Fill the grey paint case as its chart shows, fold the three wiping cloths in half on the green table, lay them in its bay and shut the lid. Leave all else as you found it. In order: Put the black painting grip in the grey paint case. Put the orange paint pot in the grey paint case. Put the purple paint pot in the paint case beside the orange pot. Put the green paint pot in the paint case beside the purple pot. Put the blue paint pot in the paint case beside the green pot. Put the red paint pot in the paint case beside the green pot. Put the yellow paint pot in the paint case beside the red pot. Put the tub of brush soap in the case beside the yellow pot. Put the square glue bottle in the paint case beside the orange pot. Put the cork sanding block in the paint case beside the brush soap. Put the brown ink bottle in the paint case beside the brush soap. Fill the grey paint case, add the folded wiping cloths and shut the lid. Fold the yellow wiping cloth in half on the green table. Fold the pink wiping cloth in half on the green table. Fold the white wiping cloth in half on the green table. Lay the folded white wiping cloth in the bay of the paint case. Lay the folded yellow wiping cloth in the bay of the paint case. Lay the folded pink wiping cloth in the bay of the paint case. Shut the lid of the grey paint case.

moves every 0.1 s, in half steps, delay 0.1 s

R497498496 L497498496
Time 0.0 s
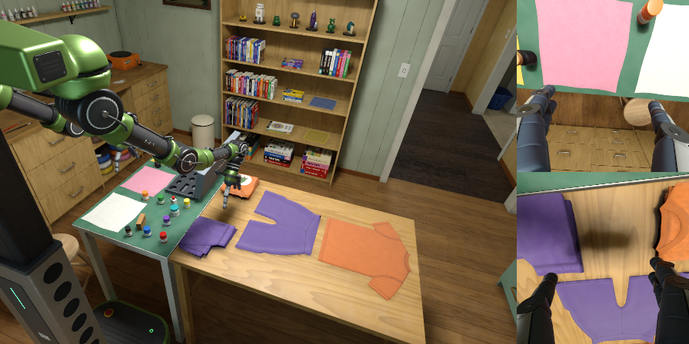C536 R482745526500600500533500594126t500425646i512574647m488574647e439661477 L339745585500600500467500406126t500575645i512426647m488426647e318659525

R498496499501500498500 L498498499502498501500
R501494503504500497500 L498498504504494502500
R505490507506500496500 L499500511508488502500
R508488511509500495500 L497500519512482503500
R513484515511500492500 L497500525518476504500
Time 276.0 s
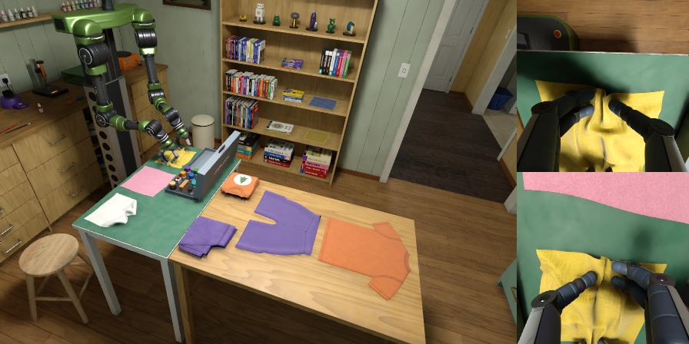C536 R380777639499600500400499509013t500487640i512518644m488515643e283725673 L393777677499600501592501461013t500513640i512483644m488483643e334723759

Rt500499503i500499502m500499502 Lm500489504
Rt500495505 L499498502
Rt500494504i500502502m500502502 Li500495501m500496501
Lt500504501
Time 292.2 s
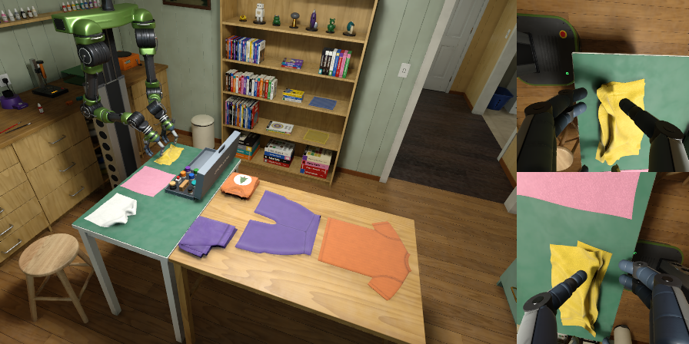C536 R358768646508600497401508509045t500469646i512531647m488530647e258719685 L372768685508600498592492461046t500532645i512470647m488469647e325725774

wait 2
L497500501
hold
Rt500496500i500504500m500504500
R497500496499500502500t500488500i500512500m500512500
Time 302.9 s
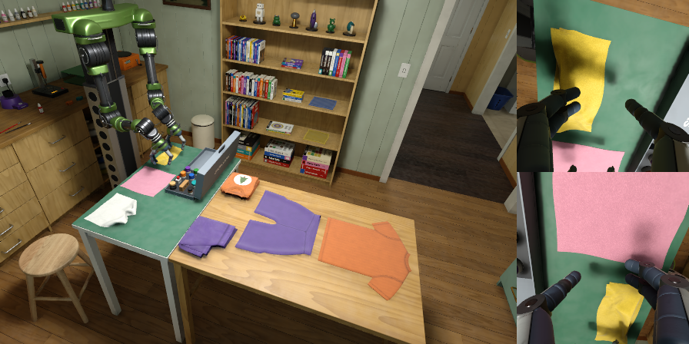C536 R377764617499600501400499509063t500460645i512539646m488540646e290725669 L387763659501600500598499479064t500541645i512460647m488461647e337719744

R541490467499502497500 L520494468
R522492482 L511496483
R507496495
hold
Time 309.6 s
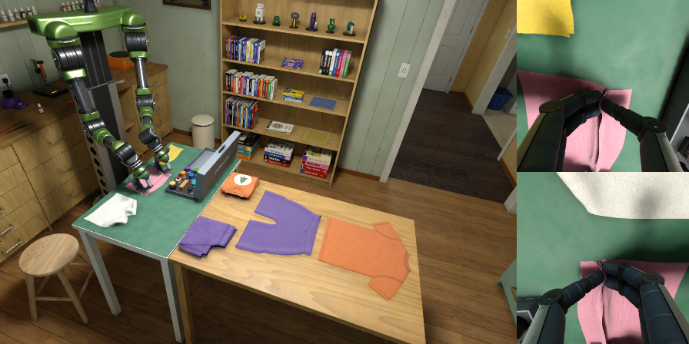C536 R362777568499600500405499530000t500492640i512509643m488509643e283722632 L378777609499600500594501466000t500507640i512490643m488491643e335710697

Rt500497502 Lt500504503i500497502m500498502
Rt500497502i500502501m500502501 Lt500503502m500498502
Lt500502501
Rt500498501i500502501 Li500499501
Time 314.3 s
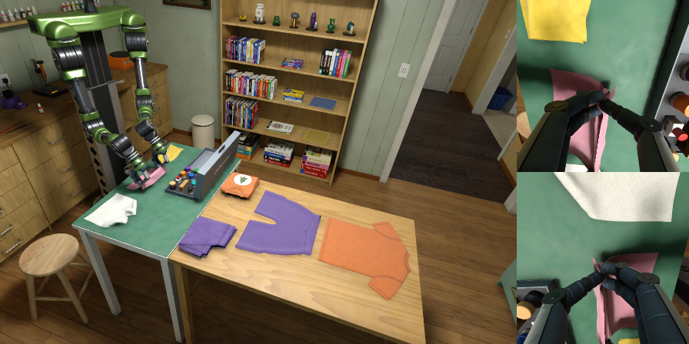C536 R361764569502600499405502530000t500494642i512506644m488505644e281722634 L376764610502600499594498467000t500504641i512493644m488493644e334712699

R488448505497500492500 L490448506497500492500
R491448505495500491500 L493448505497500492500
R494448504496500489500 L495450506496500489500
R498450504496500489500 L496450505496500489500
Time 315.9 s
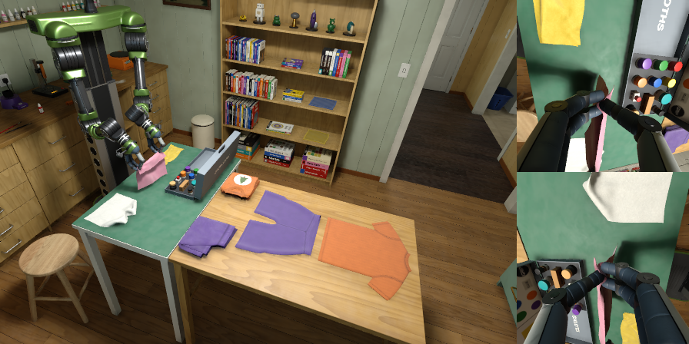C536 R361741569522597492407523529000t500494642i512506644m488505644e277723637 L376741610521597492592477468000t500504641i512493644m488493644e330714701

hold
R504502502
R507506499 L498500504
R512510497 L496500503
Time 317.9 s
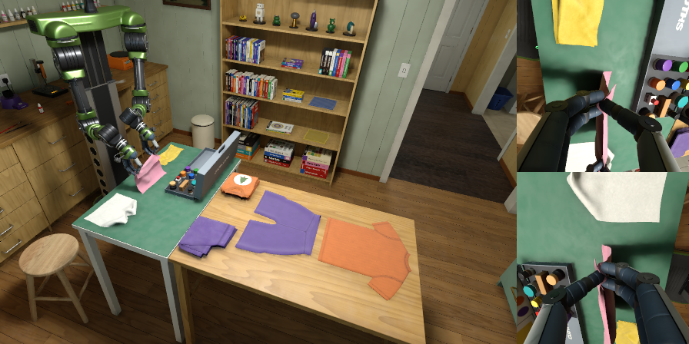C536 R355750571522597492407523529000t500494642i512506644m488505644e272724642 L366747613521597493592477468000t500504641i512493644m488493644e326716706

R464526514 L469532514
R464528514 L469532514
R467528513 L470534512
R467530513 L471534513
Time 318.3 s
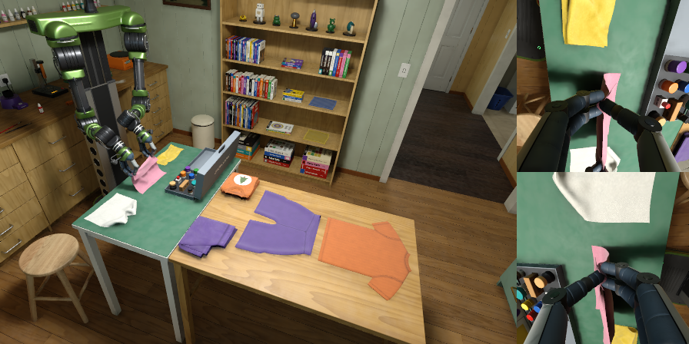C536 R350754573522597492407523529000t500494642i512506644m488505644e268725646 L362752615521597493592477468000t500504641i512493644m488493644e324718709

R469532514 L474536512
R469534514 L475534510
R471534513 L477534511
R471536513 L480534510
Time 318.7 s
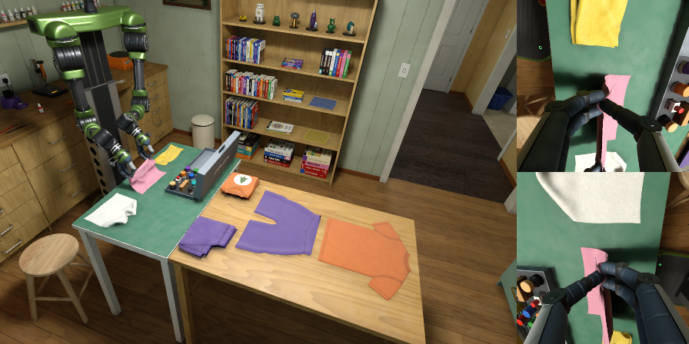C536 R345760575522597492407523529000t500494642i512506644m488505644e264725651 L357758616522597493592477468000t500504641i512493644m488493644e323719711

R472536511 L480536510
R472534511 L483534507
R472532511 L486532506
R477530511 L494526504
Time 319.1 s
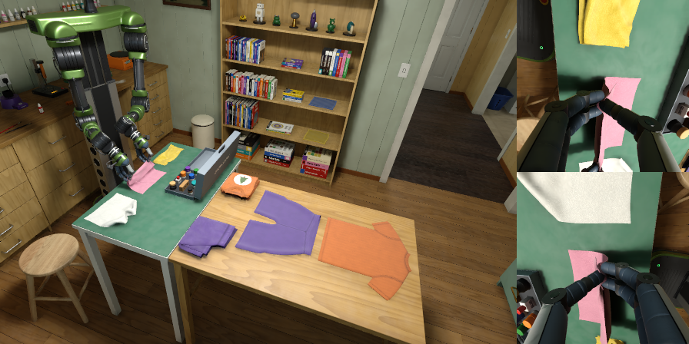C536 R341765576522597492407523529000t500494642i512506644m488505644e261725654 L354763617521597493592477468000t500504641i512493644m488493644e322719713

R480528510 L501522503
R488526507 L509520500
R494520504 L514516498
R504516500 L521512494
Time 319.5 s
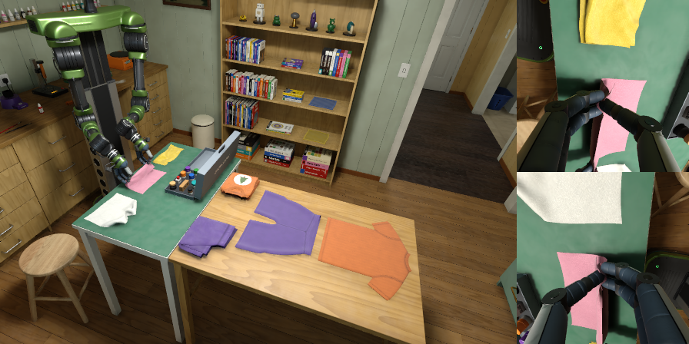C536 R338770577522597492407523529000t500494642i512506644m488505644e260724657 L355767618521597493592477468000t500504641i512493644m488493644e322720714

R510510498 L526510493
R515508496 L529510492
R515506496 L530510493
R515506496 L525512494
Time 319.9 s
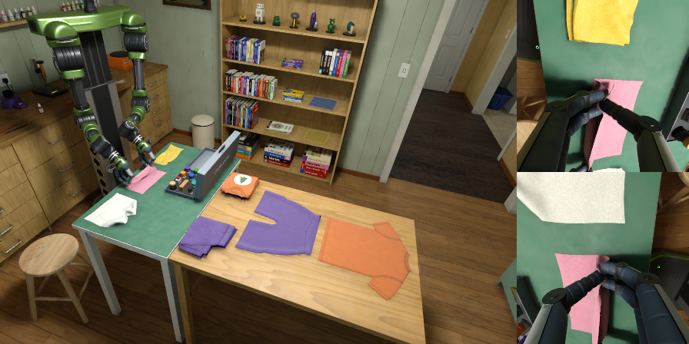C536 R339772577521597492407523529000t500494642i512506644m488505644e260724656 L358769616521597493592477468000t500504641i512493644m488493644e323719712

R512506497 L522514495
R509508500 L515516496
R506508501 L512518497
R504506500 L509516500
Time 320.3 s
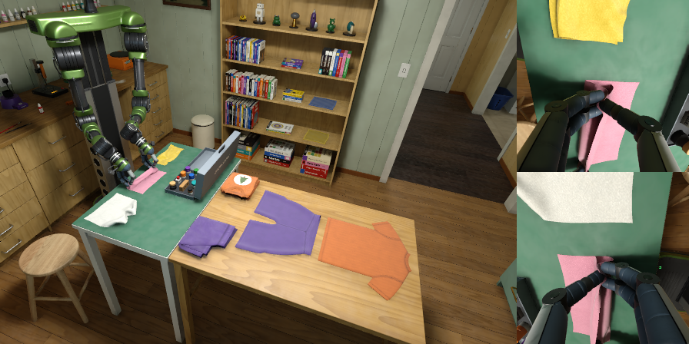C536 R341773576521597492407523529000t500494642i512506644m488505644e261725655 L362771615521597493592477468000t500504641i512493644m488493644e324718711

R504506500 L506514501
L504510502
hold
L501502503
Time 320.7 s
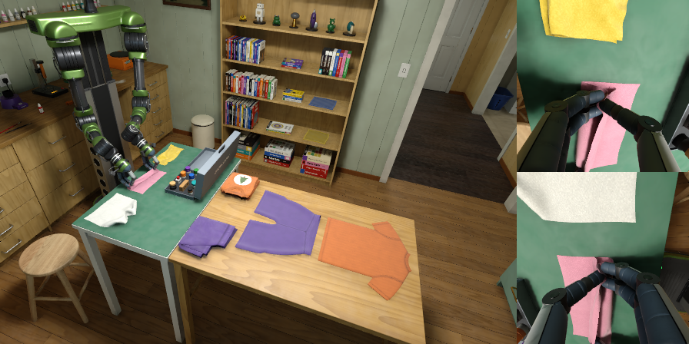C536 R342774576521597492407523529000t500494642i512506644m488505644e261725654 L363774614521597493592477468000t500504641i512493644m488493644e324718710

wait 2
R499496502499500497500 L499494502499500497500
R499494502 L501490503497500496500
R501492503498500495500 L501486503498500495500
R501490503498500495500 L500484504498500495500
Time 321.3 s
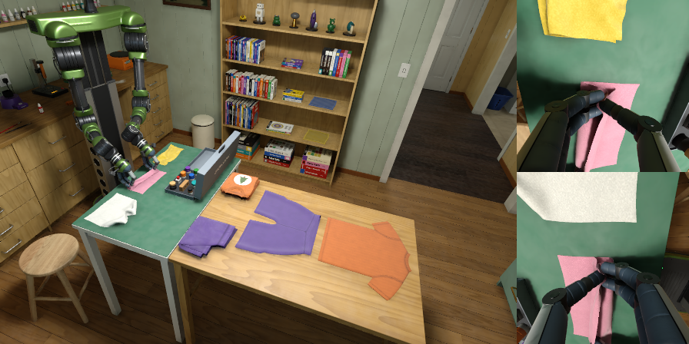C536 R342774576522597492407523529000t500494642i512506644m488505644e261725654 L363774614522597492592477468000t500504641i512493644m488493644e324718710

R501490503498500495500 L498484504496500494500
R499492502498500495500 L496486503496500494500
R499494502498500495500 L494490504496500494500
R496498503498500495500 L493496505498500495500
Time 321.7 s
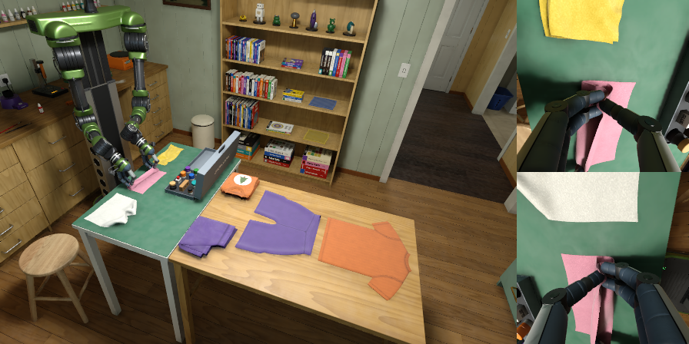C536 R343773576525597491408526529000t500494642i512506644m488505644e261725655 L363772614525597491591474468000t500504641i512493644m488493644e324719711

R495500502 L490502506
R494502504 L488508505
R494502504499500497500 L488510507499500497500
R494504504 L488512507
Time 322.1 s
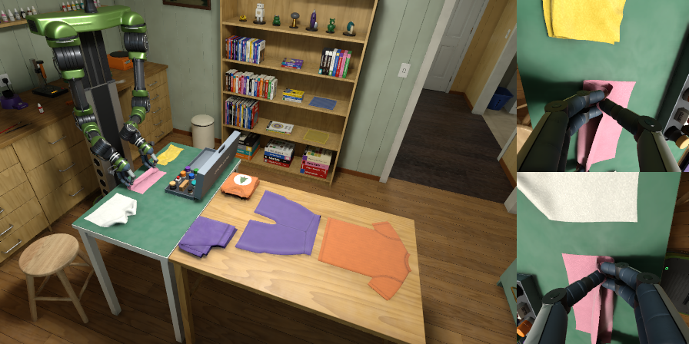C536 R342773576527596491409529529000t500494642i512506644m488505644e260724656 L362771615527596490590471468000t500504641i512493644m488493644e323719712

R494504504 L488510507
R494504504 L488510505
R494504504 L488508505
R496504505 L491506505
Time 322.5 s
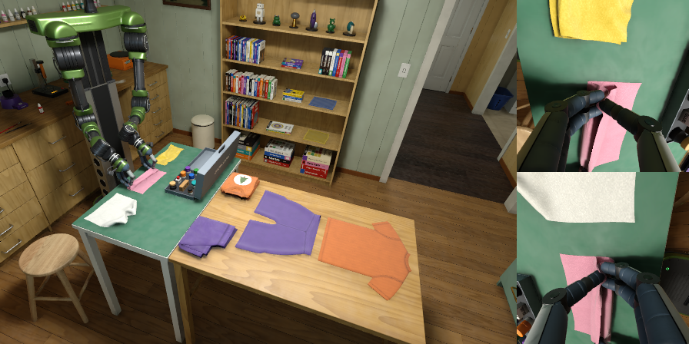C536 R341774576528596490409529529000t500494642i512506644m488505644e260724657 L360773616528595490590470468000t500504641i512493644m488493644e322719713

L494504504
hold
hold
hold
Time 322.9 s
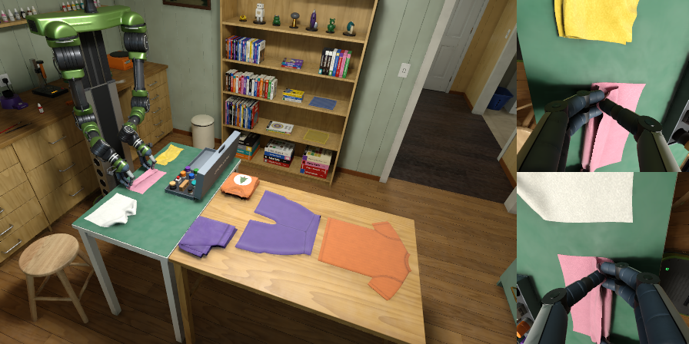C536 R341774576528596490409529529000t500494642i512506644m488505644e260724657 L359774616528595490590470468000t500504641i512493644m488493644e322719713

R496498503501500503500t500517491i500486493m500487493 L498498504501500503500i500513494
R496498503502500505500t500504498i500498499m500500499 L496498503502500505500t500498498i500501499m500502498
R495496502502500510500t500478504i500523503m500521503 L496496505505500509500t500525505i500477504m500478503
R496496503503500512500t500461505i500537503m500536504 L494496504505500513500t500542505i500464504m500466503
R494496504505500513500t500464504m500532503 L494496504505500513500m500469503
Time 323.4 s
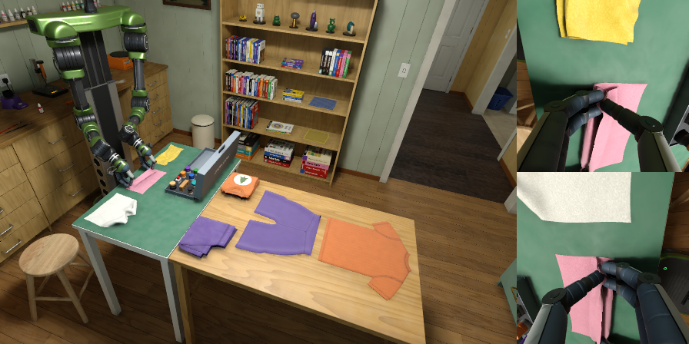C536 R340775576526596491408527529002t500490643i512510645m488509645e260724657 L359774616526596491591472468002t500508642i512489645m488490645e322719713

R494496504506500516500t500476499i500524499m500526499 L494496504506500516500t500524500i500477499m500475499
R494496504506500516500t500489499i500514499m500516499 L496496505506500516500m500486499
R494496504506500516500t500495499m500511498 L496496505506500516500
R494494504506500516500i500503500m500504500 L494496504506500516500
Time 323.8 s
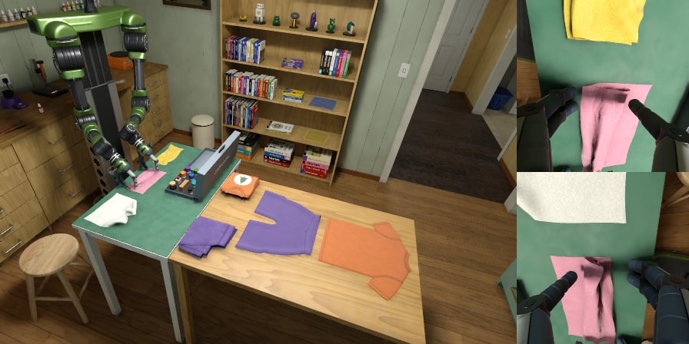C536 R339774577519598493407520529072t500454646i512544647m488542647e261725655 L358774616520598493592479467072t500546646i512456647m488457647e323719712

R494494504504500515500 L494496504506500516500t500501500
R493494505505500513500m500499500 L493496505505500513500
R493496505505500512500i500499500 L493498505503500512500
R491496505504500511500 L491498505504500511500
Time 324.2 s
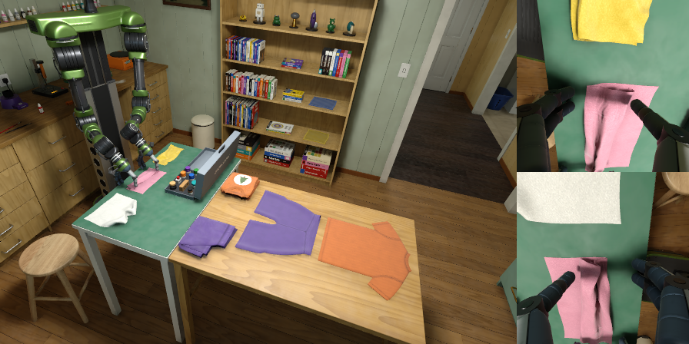C536 R338774577510599496405511530080t500451645i512549647m488549647e263725652 L357774617510599497594489467079t500549646i512452646m488452647e324718710

R491496505503500508500 L491498505502500510500
R491498505503500508500 L491496505503500508500
R491498505503500508500 L490498506503500508500
R491496505503500508500 L492496507503500508500
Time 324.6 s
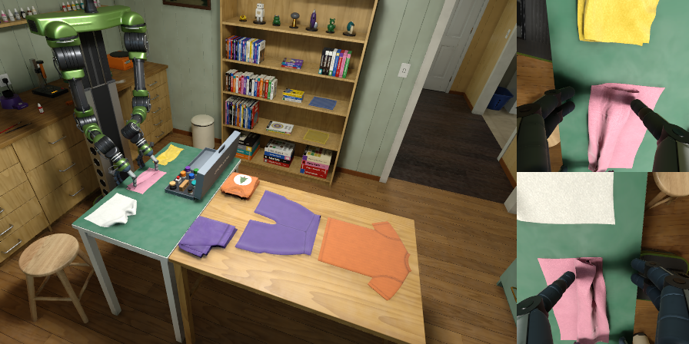C536 R337774577505600498405505530080t500451645i512548647m488548647e264725651 L355774617505600498594495467080t500549646i512452646m488452647e325718710

R491496505503500508500 L492496507503500508500
R491496505503500508500 L492496507503500508500
R491498505503500508500 L490498506503500508500
R490498506501500507500 L490498506503500508500
